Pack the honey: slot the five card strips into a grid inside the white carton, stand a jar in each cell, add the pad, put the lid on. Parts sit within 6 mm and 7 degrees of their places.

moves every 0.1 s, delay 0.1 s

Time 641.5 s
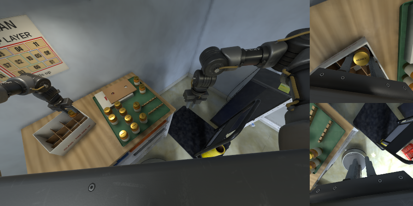C556 R556632331500600500600500509022e613544323 L356664339500600500597500523044e366561288 E495555

L500500500500500500510
L500500500500500500505
hold
hold
hold
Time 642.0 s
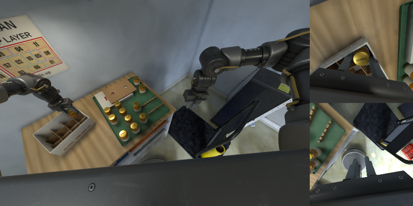C556 R556632331500600500600500509022e613544323 L356664339500600500597500523049e366561288 E495555

hold
L500492500
L501483499
L506475499
L515472498500500500512
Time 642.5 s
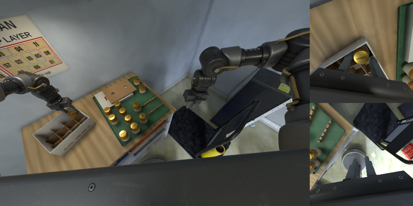C556 R556632331500600500600500509022e613544323 L356660339500600500597500523049e364557286 E495555

L530478496500499500500
L545487495
L554495494500498500500
L556499494
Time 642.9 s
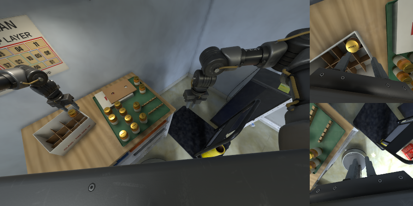C556 R556632331500600500600500509022e613544323 L371652337500600500597500524061e363553285 E495555

L556502493499498499500e509500513
L556502494e513499518
L557501494500499499500
L557501494500498500500
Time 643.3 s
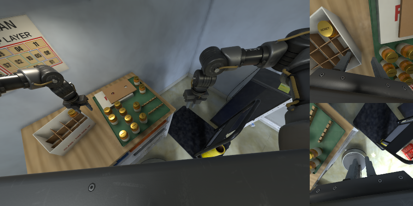C556 R556632331500600500600500509022e613544323 L395652335500600500596500526061e368553291 E495555

L557502493
L557501493500499500500
L556501493500498499500
L557501493e533504527
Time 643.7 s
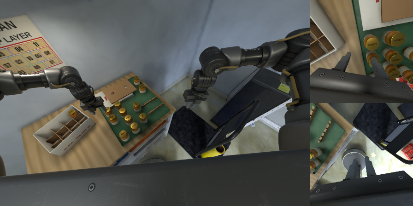C556 R556632331500600500600500509022e613544323 L420653332500600501596500529061e378556301 E495555

L557502493499499500500
L557501494500498500500
L553501494
L547501495500499500500
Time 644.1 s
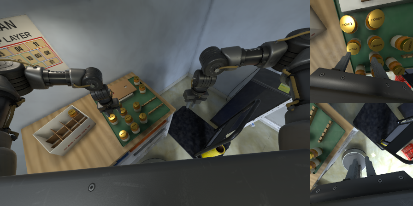C556 R556632331500600500600500509022e613544323 L441653329500600500595500531061e391557310 E495555

L537501495
L524500497
L512500498
hold
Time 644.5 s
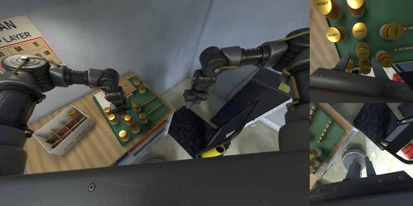C556 R556632331500600500600500509022e612544323 L458654327500600500595500532061e404559316 E495555

L500500500
hold
hold
L500505500500499500500
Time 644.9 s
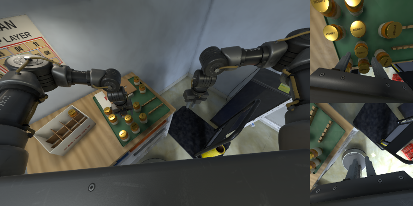C556 R556632331500600500600500509022e613544323 L458654327500600500595500532061e405559317 E495555

L499512500
L499518501e503511500
L500521501e503511500
L500518501
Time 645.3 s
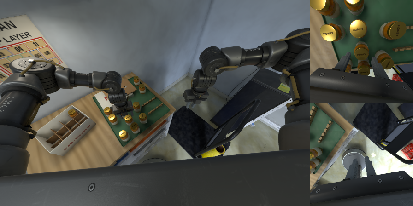C556 R556632331500600500600500509022e613544323 L458658328500600500594500533061e405563316 E495555

L500514500
hold
L500502500
L500500500
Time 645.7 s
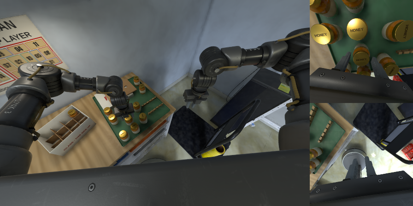C556 R556632331500600500600500509022e613544323 L458664328500600500594500533061e406566316 E495555

L500500500500500500472
hold
hold
hold
hold
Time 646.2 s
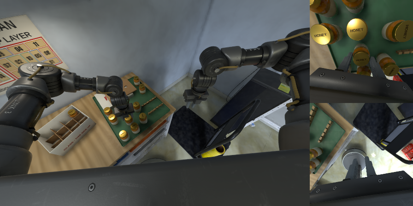C556 R556632331500600500600500509022e613544323 L458664328500600500594500533045e406566316 E495555

hold
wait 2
L500492499
L500482499
L500467500
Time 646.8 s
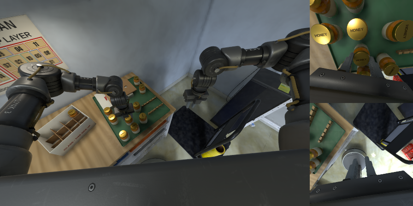C556 R556632331500600500600500509022e613544323 L458662328500600500594500533045e406564316 E495555

L500455500e493466500
L495451499e493454499
L488454498e488455495
L474463497500499500500e475466487
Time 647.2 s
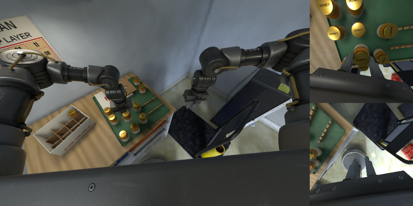C556 R556632331500600499600500509022e612544323 L456645328500600500594500533045e402548316 E495555

L460474495e461478479
L450487493499498500500e457489475
L446495493499498500500e455496471
L445498494500498500500e456499468
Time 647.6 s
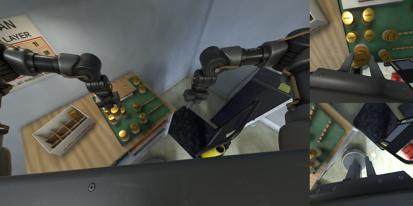C556 R556632331500600500600500509022e613544323 L439635325500600500594500535045e385542305 E495555

L446499493500498500500e459500466
L447499493500498500500e463499465
L447499493500498500500
L447499493500498501500
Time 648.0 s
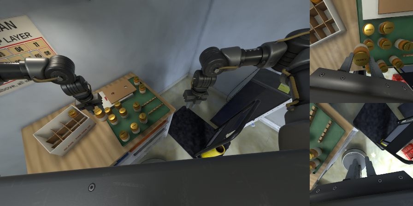C556 R556632331500600499600500509022e613544323 L416636323501600500593499538045e367542290 E495555

L447499493500497501500
L446499493
L447499494501498500500
L447499493500498500500e481501466
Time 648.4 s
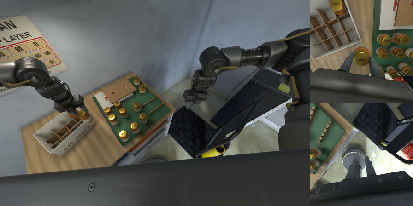C556 R556632331500600500600500509022e613544323 L396635320500600500592500540045e359543278 E495555

L447499493500498500500e486499471
L447498494500498501500
L447499494500498501500
L447499493500498501500
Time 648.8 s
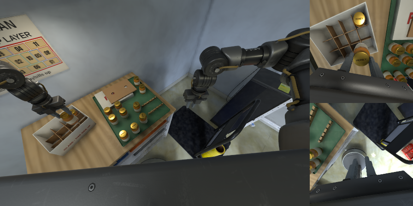C556 R556632331500600500600500509022e613544323 L372635317501600500590499543045e352544265 E495555

L447499493500497500500
L450499494
L455499494500498501500
L466499496
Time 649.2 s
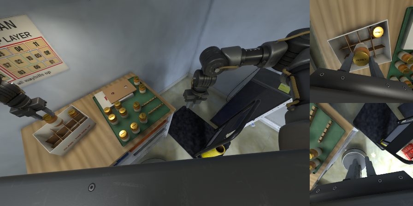C556 R556632331500600500600500509022e613544323 L350635314501600500589499546045e349546258 E495555

L478498497
L490498499
hold
hold
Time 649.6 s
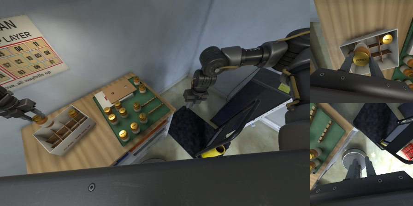C556 R556632331500600500600500509022e613544323 L339635313500600500588500547045e349546256 E495555

hold
hold
hold
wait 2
L501505500
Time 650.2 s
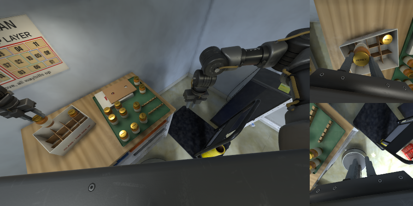C556 R556632331500600500600500509022e613544323 L339635313500600500588500547045e349546257 E495555

L501513500
L500522500e502505506
L500528500e502508507
L500528500e502510507
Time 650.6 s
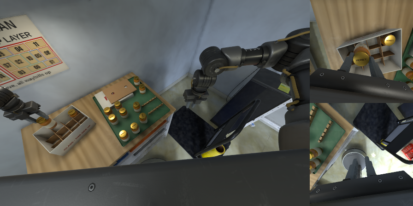C556 R556632331500600500600500509022e613544323 L339643313500600500588500547045e349548258 E495555

L501525500e501512506
L501524500e502514505
L500524499
L500523500
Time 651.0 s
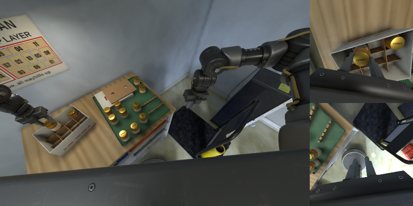C556 R556631331500600500600500509022e613543323 L339655313500600500588500547045e351554262 E495555

L501523500
L501518499
L500510499
L500503500
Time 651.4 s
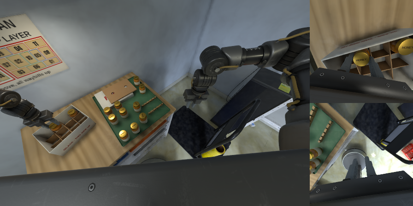C556 R556631331500600500600500509022e613543323 L339663313500600500588500547045e352558264 E495555

L501500500
hold
hold
L500501500500500499510
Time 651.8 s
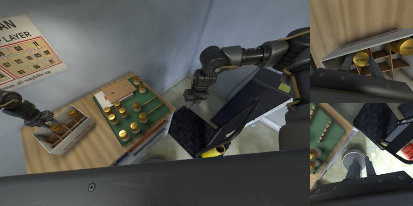C556 R556631331500600500600500509022e613543323 L339664313500600500588500547045e352559264 E495555

L500501500500500500508
hold
hold
hold
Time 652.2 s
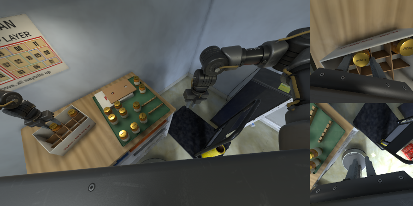C556 R556631331500600500600500509022e613543323 L339664313500600500588500547053e352559265 E495555

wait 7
L500491499
L501482500
L505475501
L512473502500500500509
